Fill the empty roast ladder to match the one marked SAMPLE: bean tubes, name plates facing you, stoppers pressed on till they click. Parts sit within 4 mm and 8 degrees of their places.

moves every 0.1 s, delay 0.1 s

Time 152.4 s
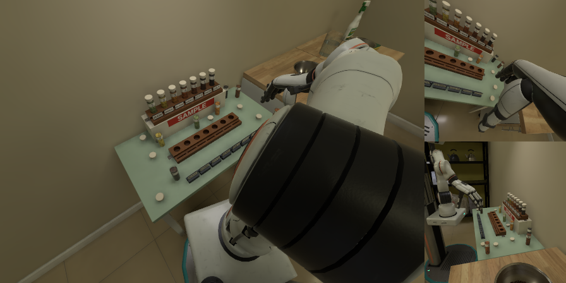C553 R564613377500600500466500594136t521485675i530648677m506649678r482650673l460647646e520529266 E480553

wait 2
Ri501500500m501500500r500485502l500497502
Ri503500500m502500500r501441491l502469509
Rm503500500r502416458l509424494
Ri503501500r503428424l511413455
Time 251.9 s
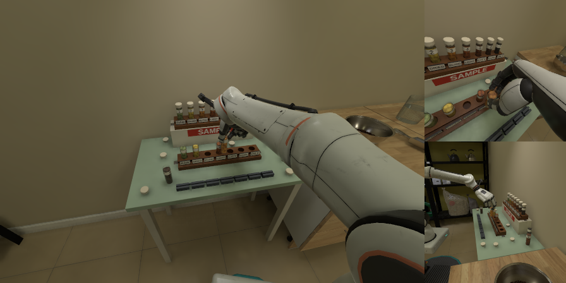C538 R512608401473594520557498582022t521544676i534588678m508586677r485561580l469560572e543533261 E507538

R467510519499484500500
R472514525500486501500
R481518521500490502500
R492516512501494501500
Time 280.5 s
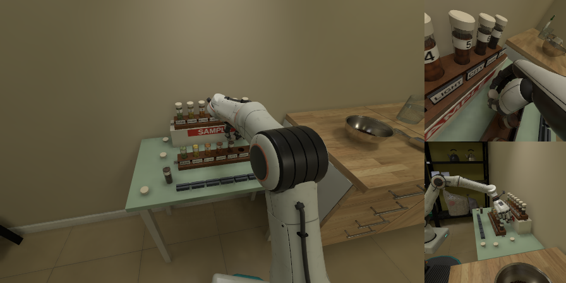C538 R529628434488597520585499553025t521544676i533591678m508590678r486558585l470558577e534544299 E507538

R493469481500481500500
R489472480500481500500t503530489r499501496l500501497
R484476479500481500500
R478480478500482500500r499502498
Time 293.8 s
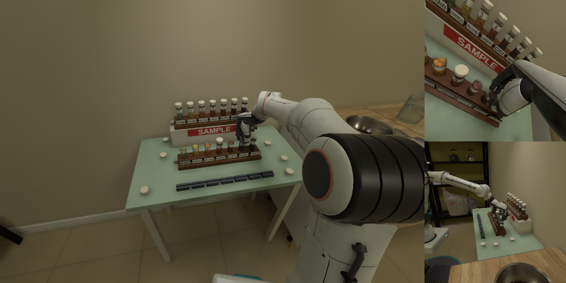C538 R540626420501600501481499598028t521541676i533590678m509590678r486559580l469560572e546538287 E507538

Rt500491500i500510500m500509500r500500505l501498505
Rt500494500r500499505l502496506
Rt500497500i500505500r500498509l501498507
Rl500499504
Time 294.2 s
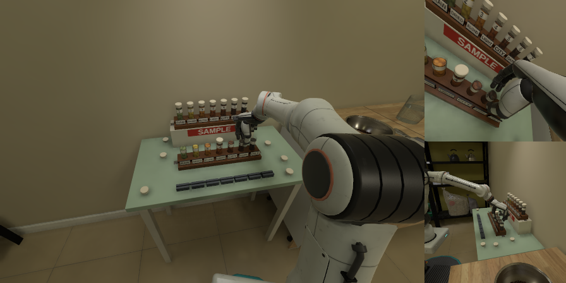C538 R540626420501600501481499598044t521533676i533599678m509599678r486558586l470556578e546538287 E507538

Rr500500505l500500502
R500497499r500500503l501500502
R500486499r500500503l501500502
R501474499r500500503l500500502
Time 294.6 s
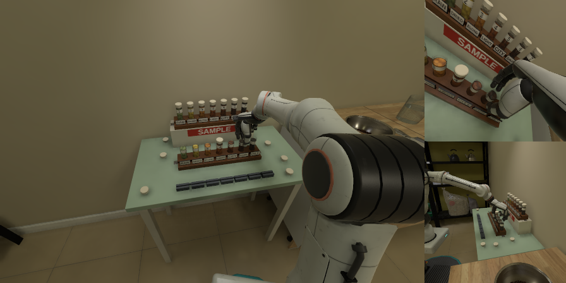C538 R539624420501600501481499598044t521533676i534599678m509599678r486557592l470556581e546538286 E507538

R508470502r500500502l500500503
R517474507
R530485514
R541496518
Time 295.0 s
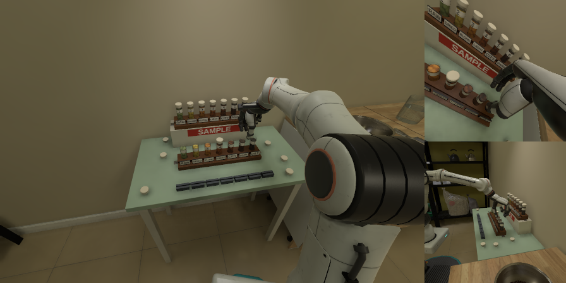C538 R547613423501600501481499598044t521533676i534599678m509599678r486557594l469556584e548539289 E507538

R547509519
R546518518
R543526516500500501500
R540532515
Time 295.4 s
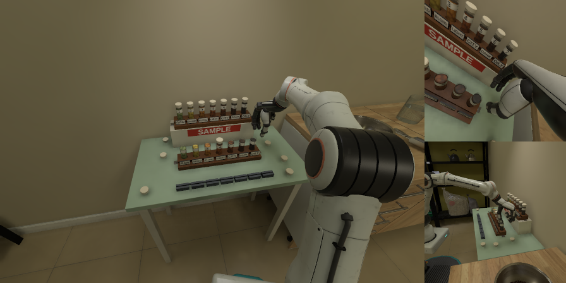C538 R566621432500600500481500598044t521533676i534599678m509599678r486557594l469556584e554544300 E507538

R535536515
R529536515500500499500
R522531513
R514525510
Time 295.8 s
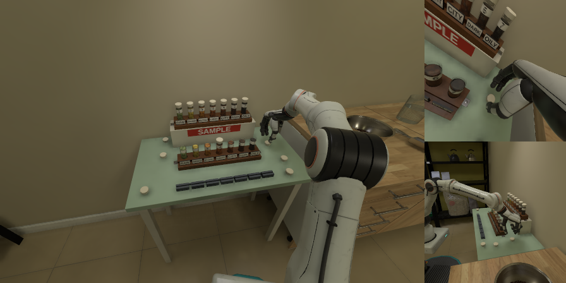C538 R579636438500600499480501598044t521533676i534599678m509599678r486557594l469556584e561553310 E507538

R507513505
hold
hold
hold
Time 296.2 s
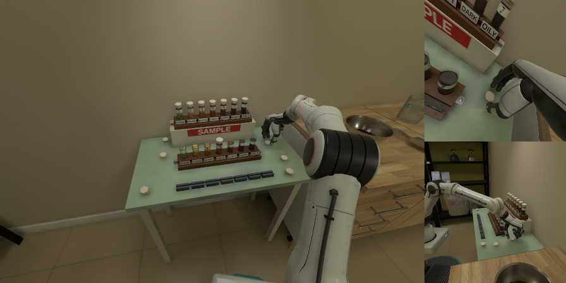C538 R581640440500600500481500598044t521533676i534599678m509599678r486557594l469556584e562554312 E507538

hold
R500499499
R500503499t500505500i500495500m500495500
R500511499
R500514499i500495500m500495500
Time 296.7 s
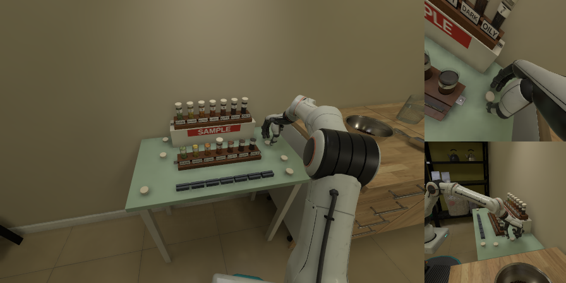C538 R581641440500600500481500598040t521536676i534597678m509597678r486557594l469556584e562555313 E507538

R500510499t500504500i500495500m500495500
R500504499t500504500i500495500m500495500
Ri500495500m500495500
Rt500499500i500499500m500495500
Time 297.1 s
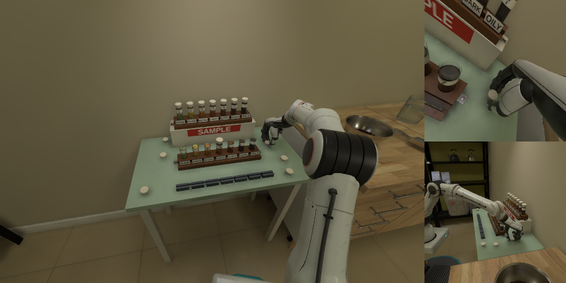C538 R581645440500600500481500598029t521540677i534591678m509591678r486557594l469556584e562555313 E507538

Rt501509497i499495498m500496498r500500499l501500499
Rt502522494i498490497m500492496r500500496l501500496
Rt503527492i498488496m499491495
R499495499t502522494i499490497m499492496r500500496l501501496
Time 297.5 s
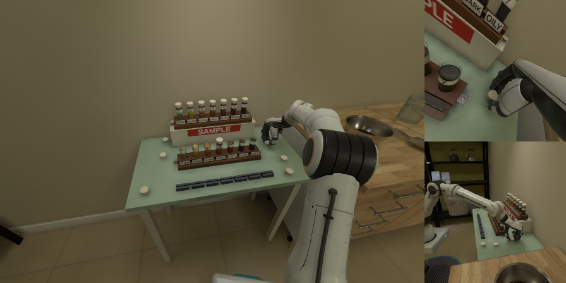C538 R581645440500600500481500598026t521542676i533590678m509589677r486557591l470556582e562555313 E507538

R498485498i499489496m500491496r500500496l501501496
R495473496t502521494i499488497r500500496
R488464492t502522494m500491497r500501496l500501497
R480460487r499501496l500501497
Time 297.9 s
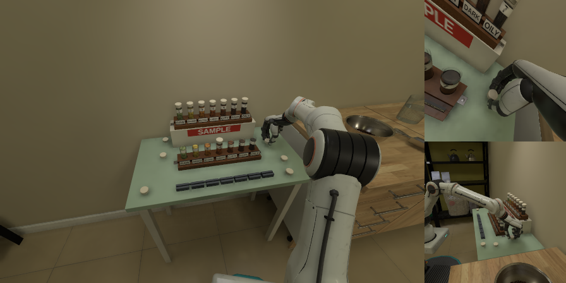C538 R580637439500600500481500598025t521543676i534590678m509588677r486557586l470557577e560552309 E507538

R475460484501500500500t502525492i497486495m499489496r499501496l500501497
R472462483t503528490i497483494m500488495r499501496l500501497
R470465481t503529490m500487495
R468471479500500501500m500488495r500502498l500501498
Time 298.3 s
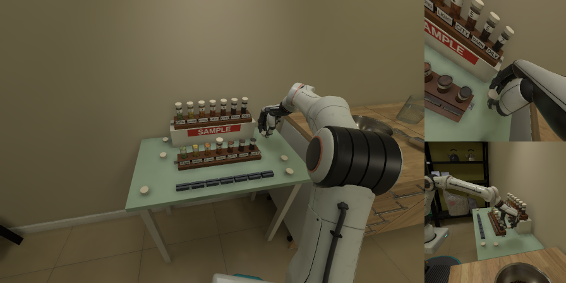C538 R568620432500600502481498598024t521544676i535590678m509588677r486558582l469559574e554543298 E507538

R467481477r500502498
R472493480
R482505487
R491510493
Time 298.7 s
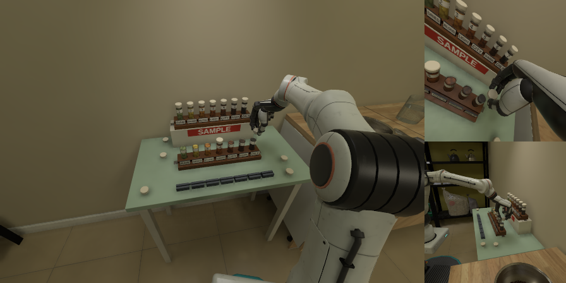C538 R556614424500600503481497598024t521544676i535590678m509587677r486560580l469559572e550539289 E507538

hold
hold
hold
hold
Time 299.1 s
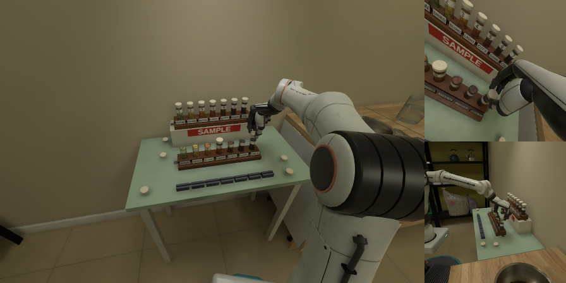C538 R554616423499600502481498598023t521544676i535590678m509587677r486560580l469559572e549539289 E507538

R501500498
R501501498
R501503499
R501504499
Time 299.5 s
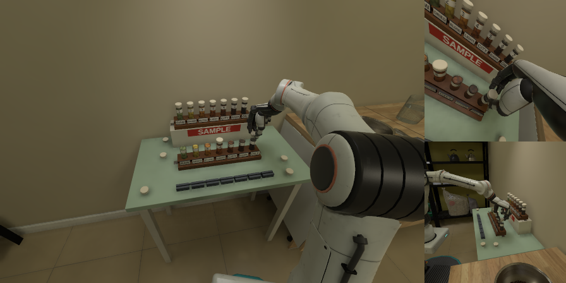C538 R554617423499600502481498598023t520544676i535590678m509587676r486560580l469559572e550539289 E507538

R501505499t505529490i496482494r499501499
R500504499
R500504499
R500505499
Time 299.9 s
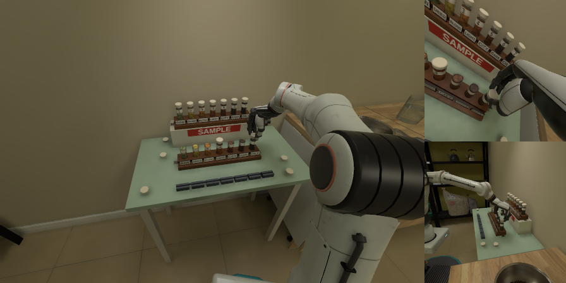C538 R554620423499600502481498598023t521544676i534590678m509586676r485561579l469559572e550539289 E507538

R500505499t505529490m499491496r500501500
R500507498
R500509498
R501511498
